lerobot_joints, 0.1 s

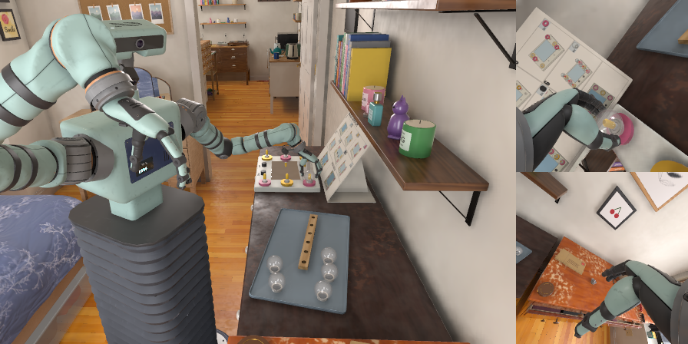R joints 98 89 -49 100 132 -116 75, 453 -330 494, 0 0 -100, 100 0 0, 81, tips 13 -10 103, 18 89 104, 3 90 105. L joints -7 44 33 100 74 -86 21, 360 580 70, 0 0 -100, -97 -24 0, 44, tips 13 -10 105, 18 -68 105, 4 -66 105. Torso joints 300. Base. Camera 810 -661 713, -44 79 -43, 88 48 -2
{"right_j1.pos": 97.5, "right_j2.pos": 88.8, "right_j3.pos": -48.5, "right_j4.pos": 99.9, "right_j5.pos": 131.6, "right_j6.pos": -115.7, "right_j7.pos": 75.1, "right_grip.pos": 100, "right_thumb_x.pos": 12.6, "right_thumb_y.pos": -10.3, "right_thumb_z.pos": 103.3, "right_index_x.pos": 17.8, "right_index_y.pos": 89.0, "right_index_z.pos": 104.3, "right_middle_x.pos": 3.4, "right_middle_y.pos": 89.6, "right_middle_z.pos": 105.3, "left_j1.pos": -7.3, "left_j2.pos": 44.2, "left_j3.pos": 32.6, "left_j4.pos": 99.7, "left_j5.pos": 73.7, "left_j6.pos": -85.6, "left_j7.pos": 20.5, "left_grip.pos": 54, "left_thumb_x.pos": 12.5, "left_thumb_y.pos": -10.5, "left_thumb_z.pos": 104.7, "left_index_x.pos": 17.7, "left_index_y.pos": -67.6, "left_index_z.pos": 105.2, "left_middle_x.pos": 3.7, "left_middle_y.pos": -65.6, "left_middle_z.pos": 105.2, "t1.pos": 300.0, "forward.pos": 0.0, "left.pos": 0.0, "turn_left.pos": 0.0}

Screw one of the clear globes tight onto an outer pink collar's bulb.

{"right_j1.pos": 97.6, "right_j2.pos": 88.8, "right_j3.pos": -48.6, "right_j4.pos": 99.9, "right_j5.pos": 131.6, "right_j6.pos": -115.8, "right_j7.pos": 75.2, "right_grip.pos": 100, "right_thumb_x.pos": 12.6, "right_thumb_y.pos": -10.3, "right_thumb_z.pos": 103.3, "right_index_x.pos": 17.8, "right_index_y.pos": 89.0, "right_index_z.pos": 104.3, "right_middle_x.pos": 3.4, "right_middle_y.pos": 89.6, "right_middle_z.pos": 105.3, "left_j1.pos": -7.2, "left_j2.pos": 44.4, "left_j3.pos": 32.9, "left_j4.pos": 98.8, "left_j5.pos": 75.7, "left_j6.pos": -85.6, "left_j7.pos": 17.3, "left_grip.pos": 35, "left_thumb_x.pos": 13.6, "left_thumb_y.pos": -20.0, "left_thumb_z.pos": 103.6, "left_index_x.pos": 17.8, "left_index_y.pos": -61.0, "left_index_z.pos": 104.7, "left_middle_x.pos": 3.6, "left_middle_y.pos": -63.7, "left_middle_z.pos": 104.7, "t1.pos": 299.8, "forward.pos": 0.0, "left.pos": 0.0, "turn_left.pos": 0.0}
